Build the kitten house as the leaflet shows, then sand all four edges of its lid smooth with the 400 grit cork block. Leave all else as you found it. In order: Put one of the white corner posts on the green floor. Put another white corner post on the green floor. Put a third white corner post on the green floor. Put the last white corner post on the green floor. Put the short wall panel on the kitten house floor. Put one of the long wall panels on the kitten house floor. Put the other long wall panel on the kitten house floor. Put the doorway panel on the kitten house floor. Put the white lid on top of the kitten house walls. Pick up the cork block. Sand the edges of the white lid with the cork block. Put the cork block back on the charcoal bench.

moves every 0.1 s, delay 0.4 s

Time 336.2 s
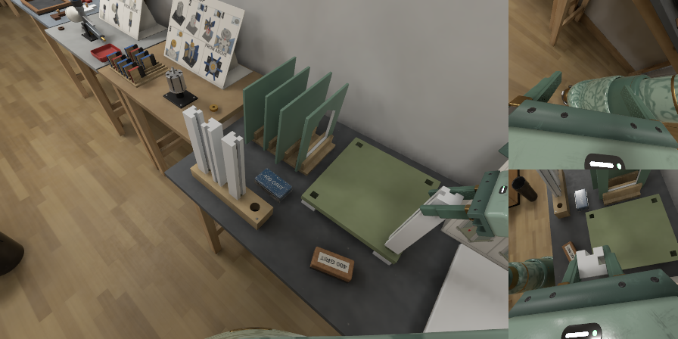C553 R585608313452576544566499575036e641537229 L414685245554562557584460464110e400588183 E498552

R500504500
R500505500
R500505499
R501504499
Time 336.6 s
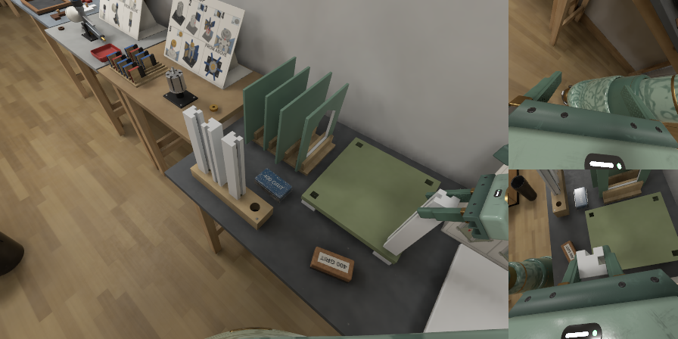C553 R585610313452576544566498575036e641537229 L414685245554562557584460464110e400588183 E498552

R501504499
R500499500
hold
hold
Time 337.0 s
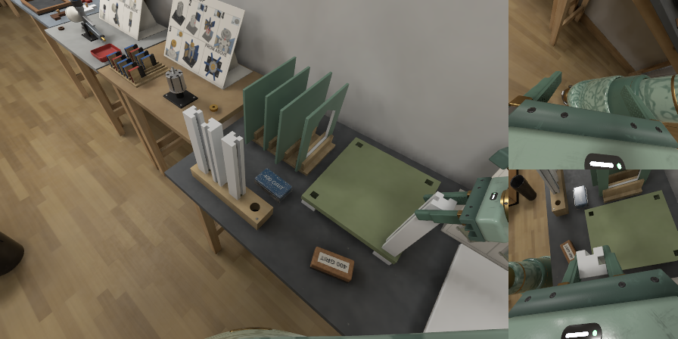C553 R585612313452575544566498575036e641537231 L414685245554562557584460464110e400588183 E498552

hold
hold
hold
R500500500500500500526
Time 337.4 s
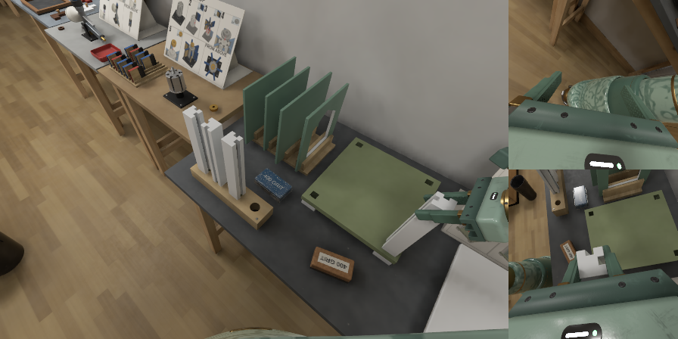C553 R585612313452576544566499575036e641537230 L414685245554562557584460464110e400588182 E498552

hold
hold
hold
hold
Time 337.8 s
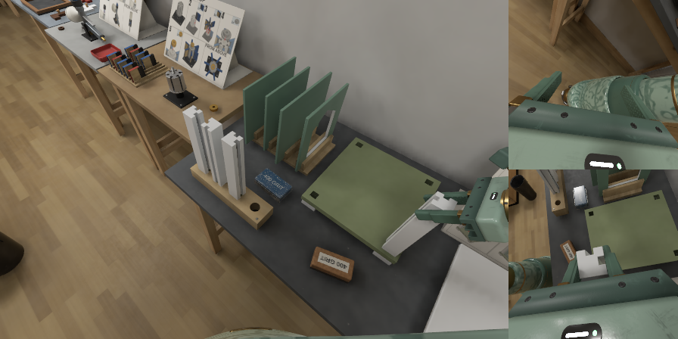C553 R585612313452576544566499575037e641537230 L414685245554562557584460464110e400588183 E498552

hold
R500499500
R501488499
R502474498
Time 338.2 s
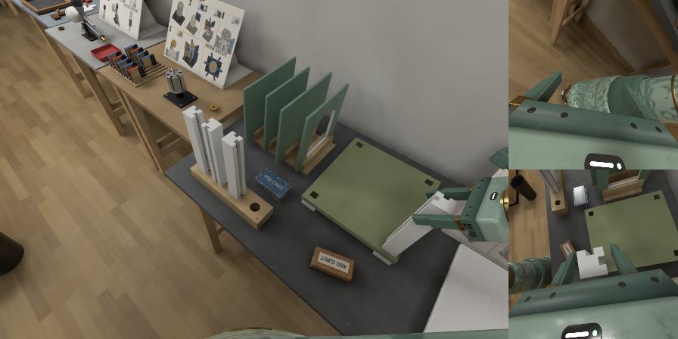C553 R585612313452576544566498575062e641537231 L414685245554562557584460464110e400588183 E498552

R501462498
R498456500
R484466506499500500500
R468483514498500499500
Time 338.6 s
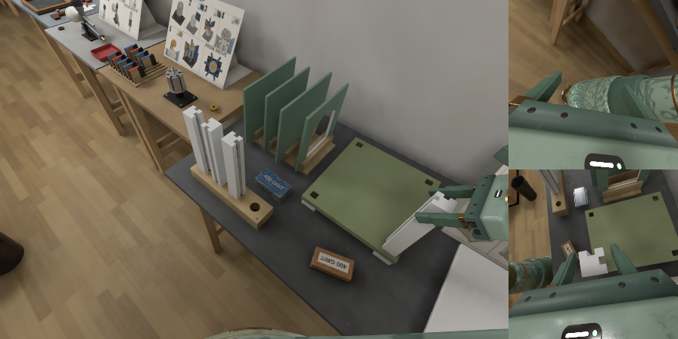C553 R586608313452576544567499575062e641537229 L414685245554562557584460464110e400588182 E498552

R458494520
R454498522499500499500
R453500521499500499500
R453500521499500499500
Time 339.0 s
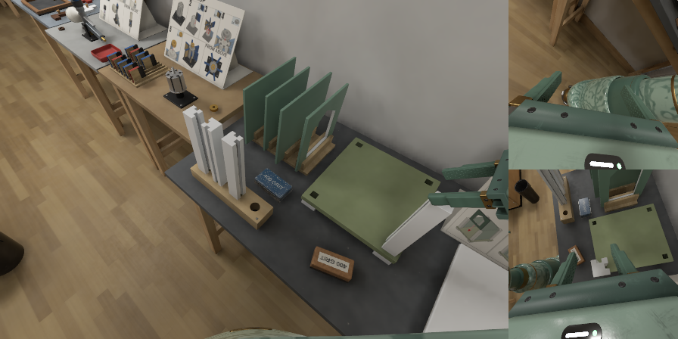C553 R582593314453576544567499574062e640534226 L414685245554562557584460464110e400588183 E498552

R454500521500500499500e485512557
R454500521500500499500
R455500521499500498500
R454500521
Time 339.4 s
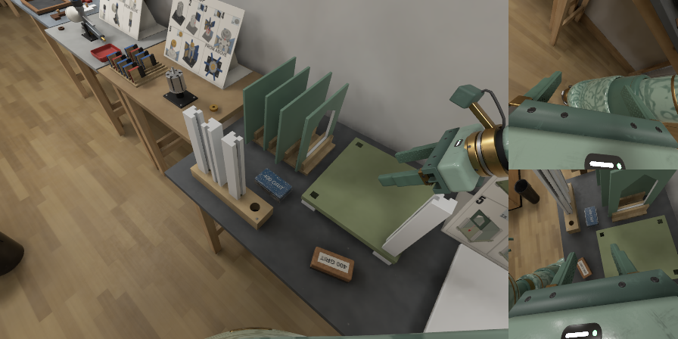C553 R561592323454578542567499575062e640540247 L414685245554562557584460464110e400588183 E498552

R454500521499500499500
R454500521499500499500
R454500521500500498500
R454500521500500498500
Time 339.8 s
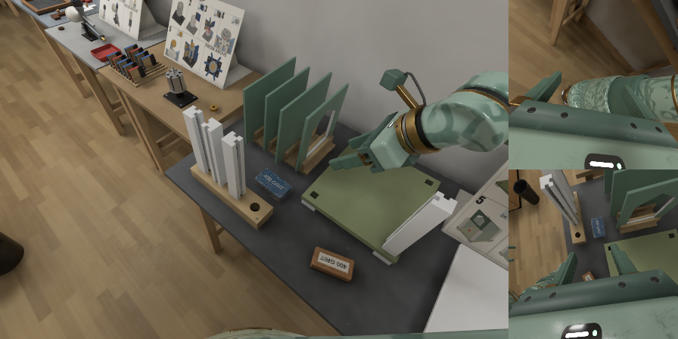C553 R538592333456580541567499575062e627546277 L414685245554562557584460464110e400588183 E498552

R455500521499500499500
R454500521499500499500
R454501521e454497526
R455500521500500499500
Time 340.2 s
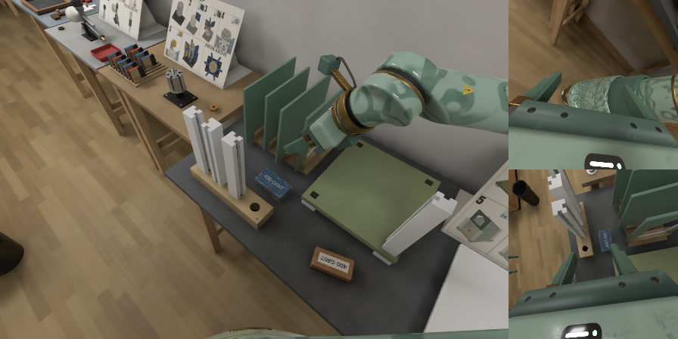C553 R520592341457581540567498575062e614548292 L414685245554562557584460464110e400588183 E498552

R455500521499500499500
R454500522499500499500
R456501522
R458502521500500499500
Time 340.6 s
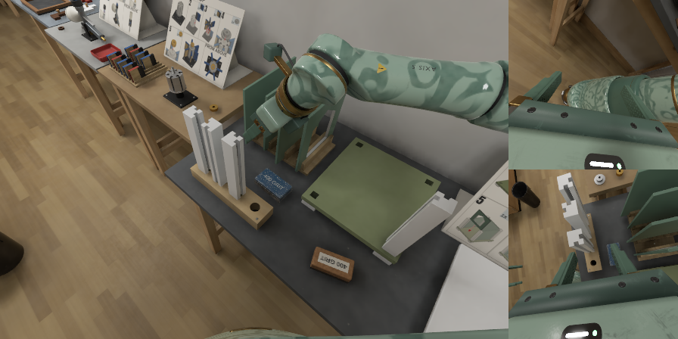C553 R500592350459582539567499574062e594548305 L414685245554562557584460464110e400588182 E498552

R468506518
R480510514
R492508509
R499503504
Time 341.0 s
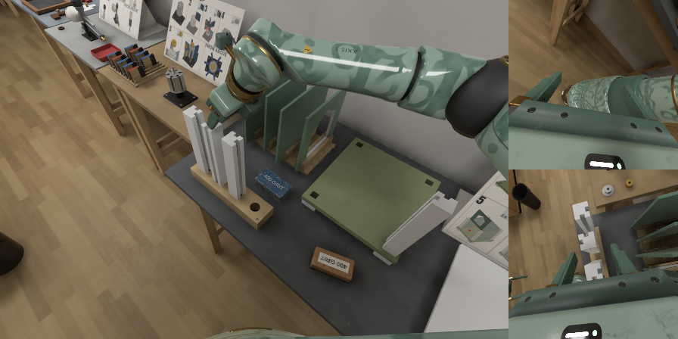C553 R480593358460584537567499574062e572547311 L414685245554562557584460464110e400588182 E498552

hold
hold
hold
hold
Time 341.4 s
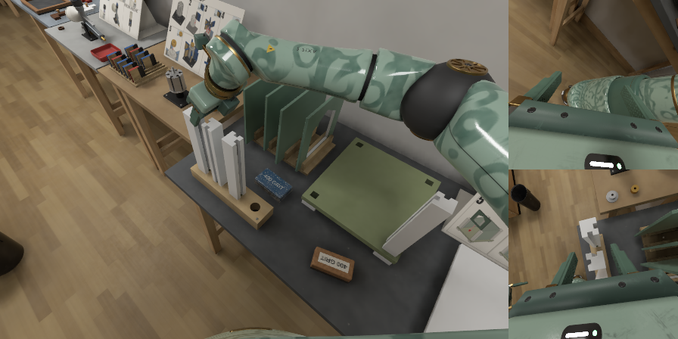C553 R472596363461584537567499574062e559549311 L414685245554562557584460464110e400588182 E498552

hold
R501500500
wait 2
R501510500500499500500
R500521499
R500524499499500500500
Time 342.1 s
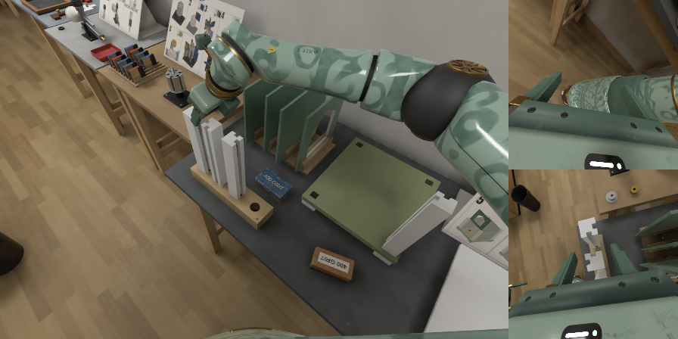C553 R472596364461584537567498574062e559549312 L414685245554562557584460464110e400588182 E498552

R500522499
R500518499
R500514499
hold
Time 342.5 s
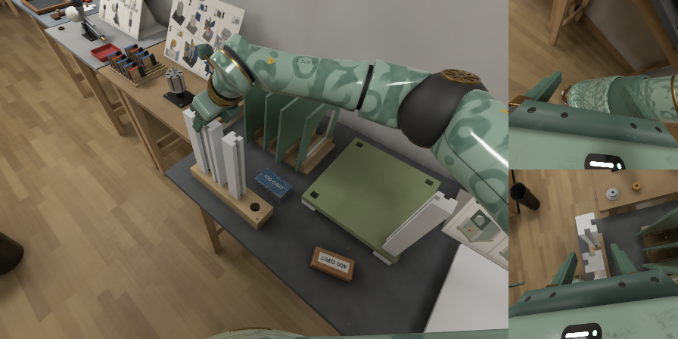C553 R472603363460584536566499575062e559553311 L414685245554562557584460464110e400588182 E498552

R500502500
hold
R500500499500500500460
R501499499500500500460
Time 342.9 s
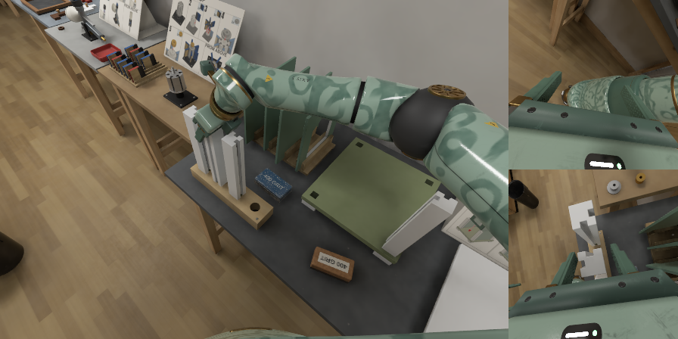C553 R472609363461584536566499575062e558556310 L414685245554562557584460464110e400588182 E498552

R501499500500500500460
R500499500500500500490
R500499500500500500490
R500499500500500500490
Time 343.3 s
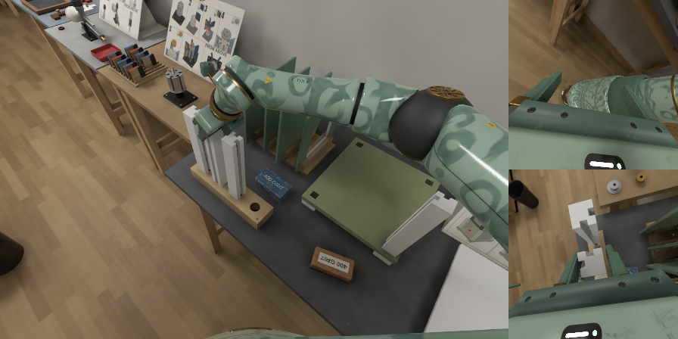C553 R472609363460584536566499575036e558557310 L414685245554562557584460464110e400588182 E498552

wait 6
R500499499
hold
hold
R500487500
R500475500
R500466500
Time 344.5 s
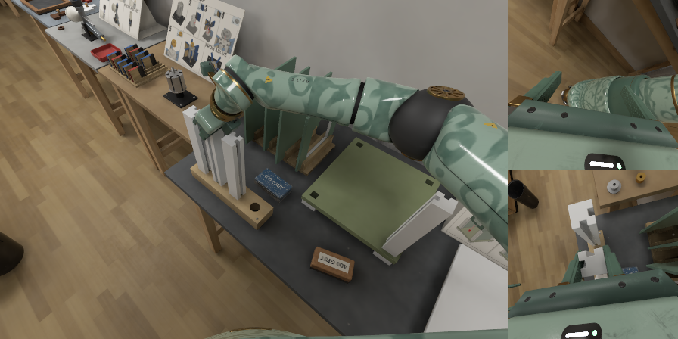C553 R472609363460584536566499575036e558556310 L414685245554562557584460464110e400588182 E498552

R503464501
R517471507
R532481514
R543491518
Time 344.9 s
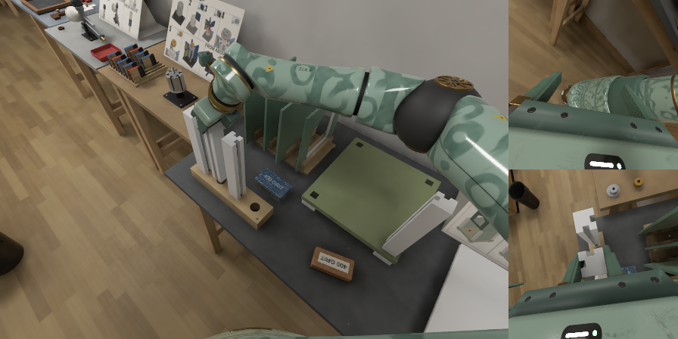C553 R472600363461585536566499575036e559551311 L414685245554562557584460464110e400588182 E498552

R548497517
R550499511
R551499502
R552499492
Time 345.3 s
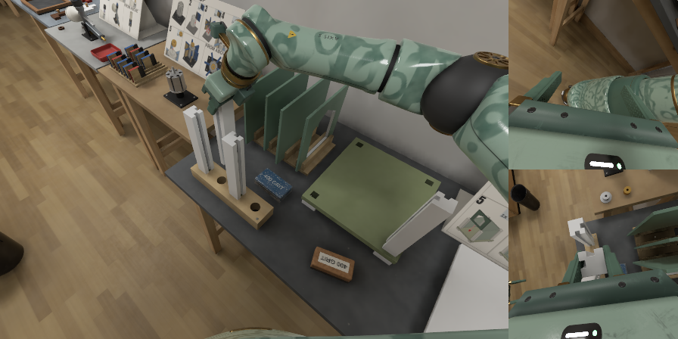C553 R481592368460584536566499575036e565547312 L414685245554562557584460464110e400588182 E498552

R551499485
R551500482
R550500482
R550499484
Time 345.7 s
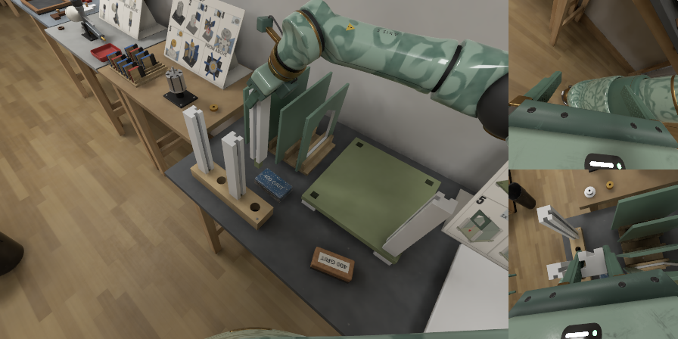C553 R503591371460584536566499575036e581547309 L414685245554562557584460464110e400588182 E498552

R550499486
R551500490
R553500494
R553499498
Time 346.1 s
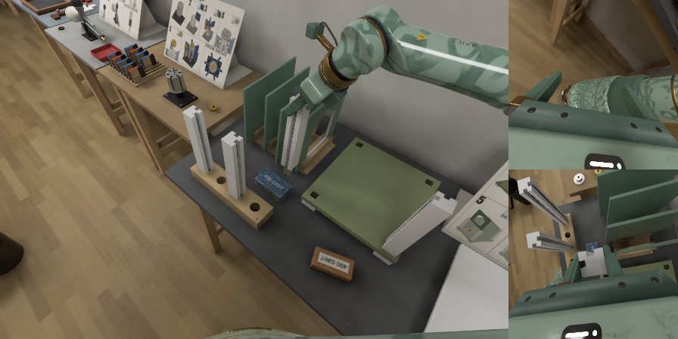C553 R528591364460584537566499575036e607547298 L414685245554562557584460464110e400588182 E498552

R553499500
R553500501
R553500501
R553499500
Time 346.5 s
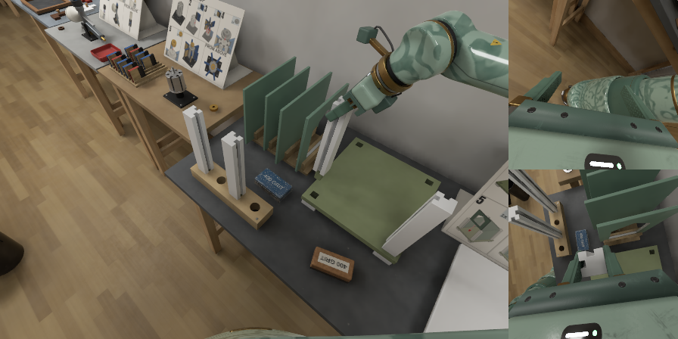C553 R548591361460584536566499575036e617546289 L414685245554562557584460464110e400588182 E498552

R553499500
R552499501
R552499501
R553499501
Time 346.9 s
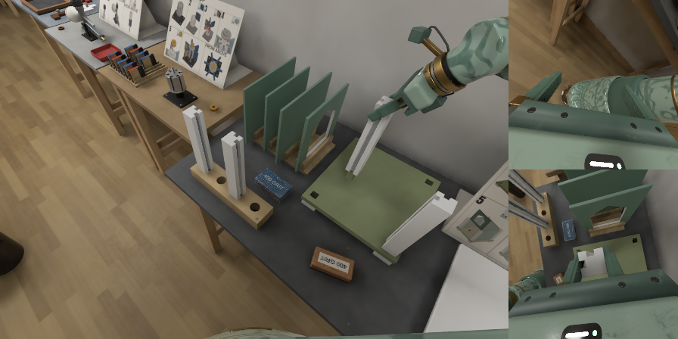C553 R571592362460584536566499575036e626545279 L414685245554562557584460464110e400588182 E498552

R553499501
R553499500
R553499501
R552499501
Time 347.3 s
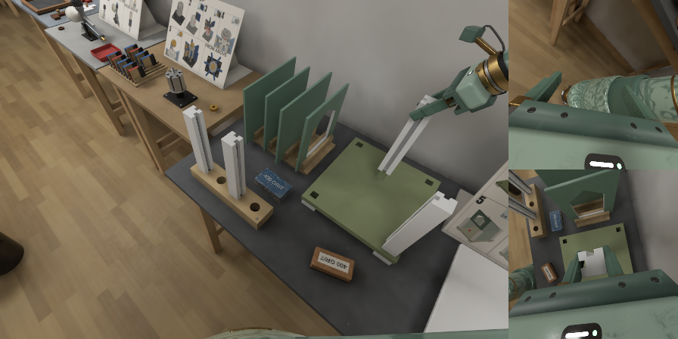C553 R594591363460585536566499575036e631544272 L414685245554562557584460464110e400588182 E498552

R548500501
R537504501
R523508501
R511512500
